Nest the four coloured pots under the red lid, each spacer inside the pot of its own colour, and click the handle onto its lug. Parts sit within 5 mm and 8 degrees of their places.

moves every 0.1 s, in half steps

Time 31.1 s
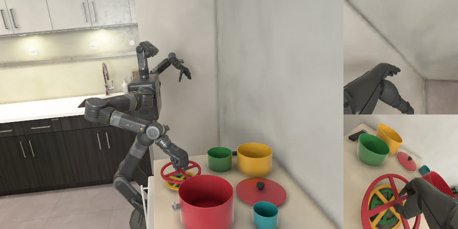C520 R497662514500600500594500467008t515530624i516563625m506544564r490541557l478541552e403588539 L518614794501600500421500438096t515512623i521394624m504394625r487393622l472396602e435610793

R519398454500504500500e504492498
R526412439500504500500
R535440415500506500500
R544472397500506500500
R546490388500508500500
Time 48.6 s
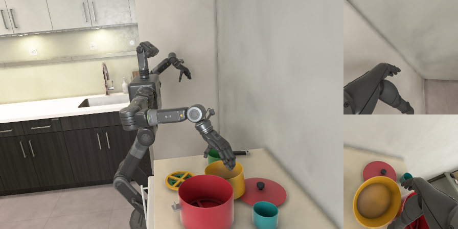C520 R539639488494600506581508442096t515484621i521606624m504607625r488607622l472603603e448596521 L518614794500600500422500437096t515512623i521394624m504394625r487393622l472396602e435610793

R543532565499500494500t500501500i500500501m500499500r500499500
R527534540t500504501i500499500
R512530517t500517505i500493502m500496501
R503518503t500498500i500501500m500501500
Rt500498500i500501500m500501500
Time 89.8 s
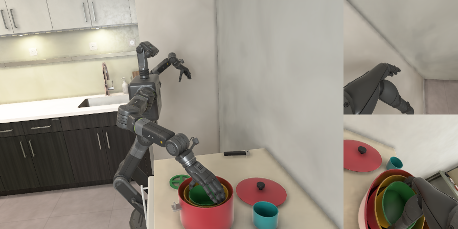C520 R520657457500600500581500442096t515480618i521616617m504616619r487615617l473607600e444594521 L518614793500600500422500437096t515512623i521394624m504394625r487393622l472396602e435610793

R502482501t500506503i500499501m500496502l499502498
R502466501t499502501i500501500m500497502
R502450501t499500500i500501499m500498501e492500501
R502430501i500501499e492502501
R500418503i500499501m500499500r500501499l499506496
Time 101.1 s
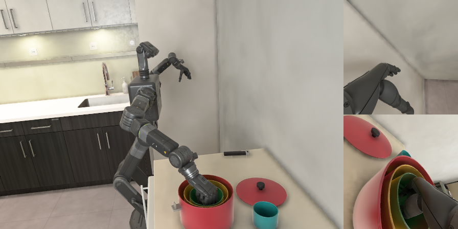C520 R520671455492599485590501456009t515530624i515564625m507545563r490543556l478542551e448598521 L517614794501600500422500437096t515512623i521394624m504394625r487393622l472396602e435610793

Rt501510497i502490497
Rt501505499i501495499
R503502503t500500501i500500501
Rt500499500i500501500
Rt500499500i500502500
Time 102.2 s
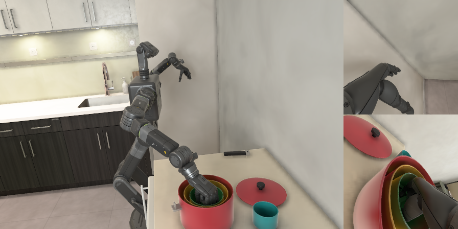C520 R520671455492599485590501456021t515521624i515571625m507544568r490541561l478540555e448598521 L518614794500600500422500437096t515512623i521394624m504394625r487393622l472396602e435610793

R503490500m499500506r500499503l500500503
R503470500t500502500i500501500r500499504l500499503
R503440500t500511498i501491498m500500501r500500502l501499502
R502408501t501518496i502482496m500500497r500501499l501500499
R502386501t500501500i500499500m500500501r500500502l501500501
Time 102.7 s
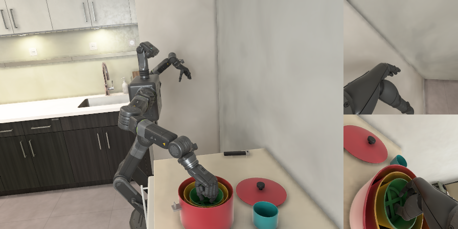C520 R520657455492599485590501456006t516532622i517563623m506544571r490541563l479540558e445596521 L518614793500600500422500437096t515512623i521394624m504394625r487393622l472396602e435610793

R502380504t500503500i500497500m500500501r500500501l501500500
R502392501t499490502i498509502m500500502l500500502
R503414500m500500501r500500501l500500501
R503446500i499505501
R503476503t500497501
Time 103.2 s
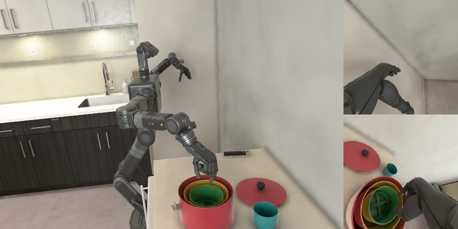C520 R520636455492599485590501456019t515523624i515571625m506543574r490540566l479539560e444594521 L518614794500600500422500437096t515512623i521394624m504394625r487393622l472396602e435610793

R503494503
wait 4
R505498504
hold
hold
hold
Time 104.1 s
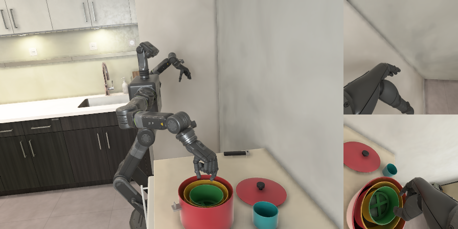C520 R520635455492599485590501456020t515522625i515571625m506543574r490540566l479539560e444594521 L518614793500600500422500437096t515512623i521394624m504394625r487393622l472396602e435610793

B503500500
B512501500
B525502500
B538504500
B549505500
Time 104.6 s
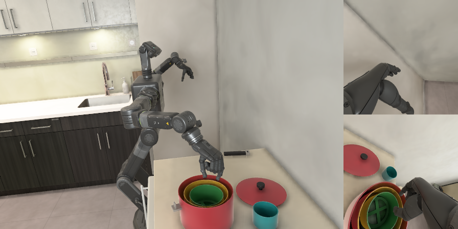C520 R528635456492599485590500456020t515522625i515571625m506543574r490540566l479539560e454594522 L526614794501600500422501437096t515512623i521394624m504394625r487393622l472396602e445610793

B557505500
B561505500
B562505500
B560505500
B556505500
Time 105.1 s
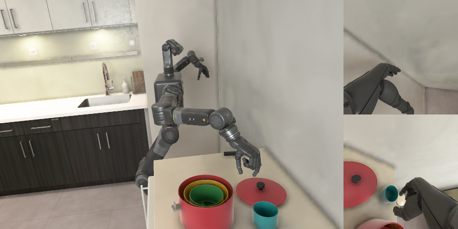C520 R562636457492599485590501456020t515522625i515571625m506543574r490540566l479539560e485594524 L560614796500600500422500438096t515512623i521394624m504394625r487393622l472396602e477610795

B548505500
B538504500
B526502500
B513501500
hold
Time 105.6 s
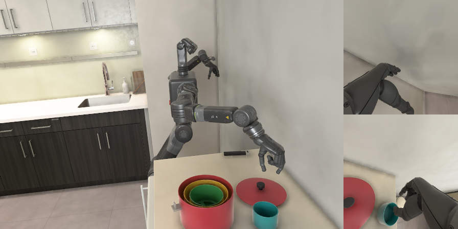C520 R582636459491598485590501456020t515522625i515571625m506543574r490540566l479539560e503594525 L579614797500600500422500438096t515512623i521394624m504394625r487393622l472396602e495610796

hold
hold
hold
hold
hold
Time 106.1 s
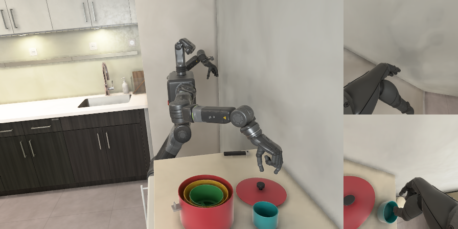C520 R579635459492599485590501456020t515522625i515571625m506543574r490540566l479539560e503594525 L577614797501600500422500437096t515512623i521394624m504394625r487393622l472396602e495610796

hold
hold
R495508493501512498500
R494520485504528498500t500494500i500506500
R490538471507548495500t500488500i500512500
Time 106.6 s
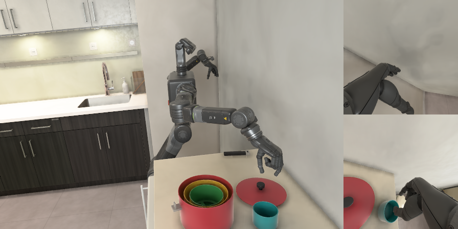C520 R579637458492599486587501451020t515522625i515571625m506543574r490540566l479539560e504594525 L577614797501600500422500437096t515512623i521394624m504394625r487393622l472396602e495610796

R486550463509562492500t500484500i500516500
R478560457508572491500t500482500i500518500
R477558456506574489500t500482500i500518500
R477554458504572488500t500482498i500517498
R480548464503564490500t500487498i500512498
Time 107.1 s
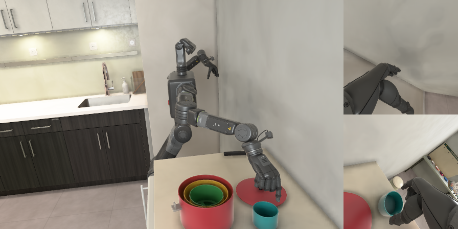C520 R574652447496600498541500409061t515495625i515600625m506543574r490540566l479539560e509596524 L577614797500600500422500437096t515512623i521394624m504394625r487393622l472396602e495610796

R487536474502548491500
R493524484501532496500
R496510492500518497500
R500502500
hold
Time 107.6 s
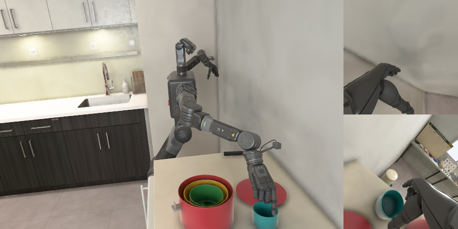C520 R571658443500600500516500401072t515488623i515606623m506543574r490540566l479539560e514599524 L577614797500600500422500438096t515512623i521394624m504394625r487393622l472396602e495610796

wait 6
R502498501
hold
hold
hold
R506512502
R509526502
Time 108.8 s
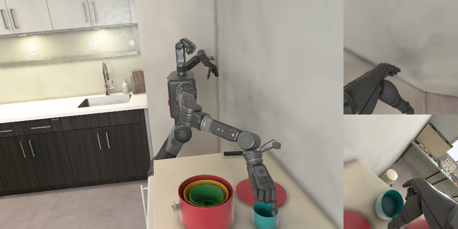C520 R571659443500600500516500401072t515488623i515606623m506543574r490540566l479539560e514599524 L577614797500600500422500437096t515512623i521394624m504394625r487393622l472396602e495610796

R509536502
R504536501
R503528503
R502518501
R502506501
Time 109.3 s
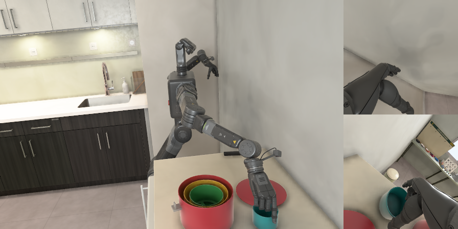C520 R572667443500600500516500401072t515488623i515606623m506543574r490540566l479539560e516601524 L577614797500600500422500438096t515512623i521394624m504394625r487393622l472396602e495610796

hold
hold
hold
hold
hold
R502496501
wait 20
Rt500509502i500491502
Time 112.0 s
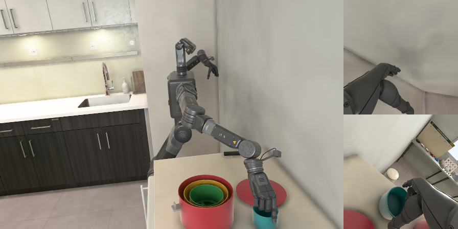C520 R572667443500600500516500401071t515488623i515606624m506543574r490540566l479539560e516601524 L577614797500600500422500437096t515512623i521394624m504394625r487393622l472396602e495610796

Rt500514502i500485502
Rt500507502i500493502
Rt500508501i500493501m500500499r500500499l500500499
Rt500512501i500489502m500500497r500500497l500500497
Rt501515501i501485502
Rm500500497r500500497
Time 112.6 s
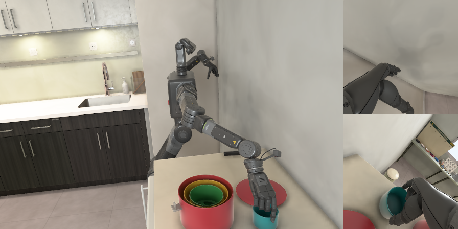C520 R572667443500600500516500401056t515498625i515596626m506543572r491540563l479539557e516601524 L577614797500600500422500437096t515512623i521394624m504394625r487393622l472396602e495610796

Rt500514501i501485501m500500497r500500497l501501498
Rm500500497l501501498
Ri500486501m500500497r499500497l501501498
Rm500500497r499500497l500500498
hold
R502490501m500500497r500501497l500500498
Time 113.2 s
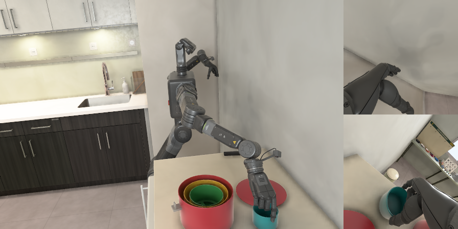C520 R572667443500600500516500401056t515497625i515595626m506544567r490540559l479540554e516601524 L577614797500600500422500437096t515512623i521394624m504394625r487393622l472396602e495610796

R502480501
R499464502
R497448503m500501498r500501499l500501499
R488428506
R479412506502502501500
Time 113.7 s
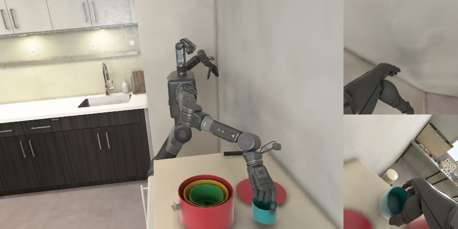C520 R571657443500600500516500401057t515498625i515595626m506544563r490542557l478541552e513598524 L577614797500600500422500437096t515512623i521394624m504394625r487393622l472396602e495610796

R470402509502506501500r500501499l500501499
R463396511500506500500
R449400513500508500500e445478507
R433414516500510500500e438478509
R414444521500512500500e421474516
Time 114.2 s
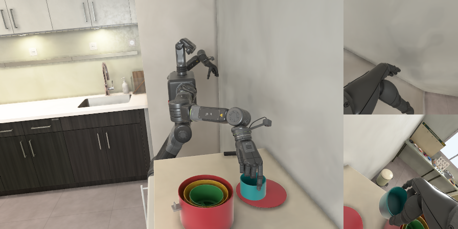C520 R559633446500600500510500400057t515498625i515595626m506545563r490542556l478542551e500592525 L577614797500600500422500437096t515512623i521394624m504394625r487393622l472396602e495610796

R399474524502514501500
R392492526502516501500
R390498525502516501500
R399498524500514500500
R410498522500514500500
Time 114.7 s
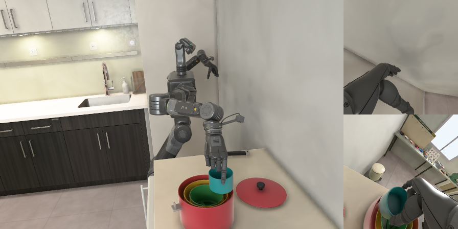C520 R534630451500600500498500400057t515498625i515595626m506545563r490542556l478542551e478585533 L577614797501600500422500437096t515512623i521394624m504394625r487393622l472396602e495610796

R431498519502510501500
R453498514502506501500
R477498507502504501500
R493498502 L504500501
hold
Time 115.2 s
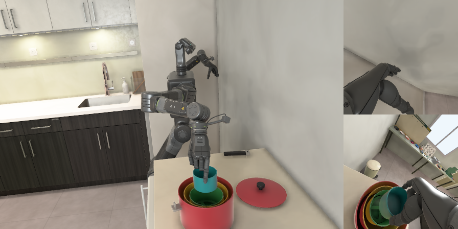C520 R520631454500600501490501400057t515498625i515595626m506545563r490542556l478542551e470584538 L577614797500600500422500437096t515512623i521394624m504394625r487393622l472396602e495610796

hold
hold
R500516503498500499500
R499540504
R500568503498500499500
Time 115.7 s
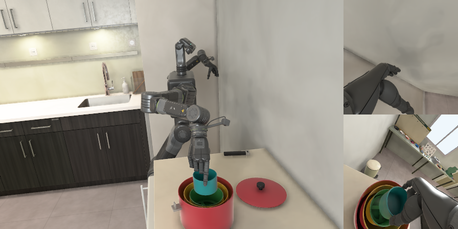C520 R519635455500600500490500400057t515498625i515595626m506545563r490542556l478542551e469585538 L578614797500600500422500438096t515512623i521394624m504394625r487393622l472396602e495610796

R502584501
R504584501
R503570500
R502554501
R502540501
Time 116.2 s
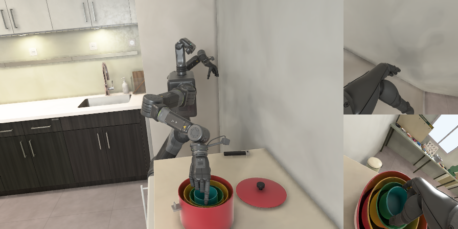C520 R520653454501600500490500400057t515498625i515595626m506545563r490542556l478542551e470589537 L578614797500600500422500437096t515512623i521394624m504394625r487393622l472396602e495610796

R503520503
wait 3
R502500501t500511501i501490501
Rt500504501i500497501
Rt500499500i500501500
Rt500499500i500501500
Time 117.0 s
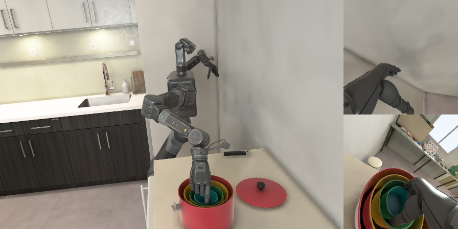C520 R520657454501600500490500400060t515496624i515597626m506545563r490542556l478542551e471590536 L578614797500600500422500437096t515512623i521394624m504394625r487393622l472396602e495610796

Rt500498500i500501500
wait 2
R503480503
R507456503e493494505
R518430509e492492507
R538418520
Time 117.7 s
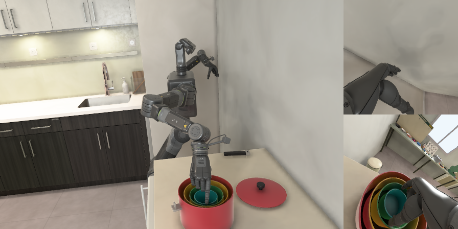C520 R520652455501600500490500400061t515495625i515597626m506545563r490542556l478542551e470589537 L577614797500600500422500437096t515512623i521394624m504394625r487393622l472396602e495610796

R566436536i500501500m500499505r500500503l501498502
R592466546i500502500m500498507r500499503l500499503
R605488551t500499500m500498508r500498507l500499504
R607496553m500500506r500500505l500499503
R604500553m500501504r500499503l501498504
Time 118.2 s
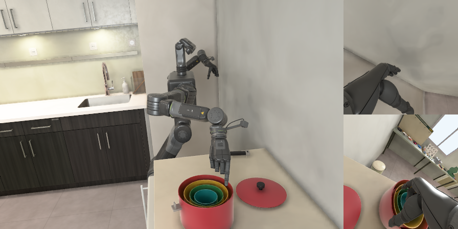C520 R542641466500600500490500400062t515494625i515600626m506542571r490541562l478540555e478587533 L578614797500600500422500437096t515512623i521394624m504394625r487393622l472396602e495610796

R604504553m500501503r500500502l501498503
R601514553r500500502l501499504
R598528551r500500502l500500502
R593546547r500500502
R584562542
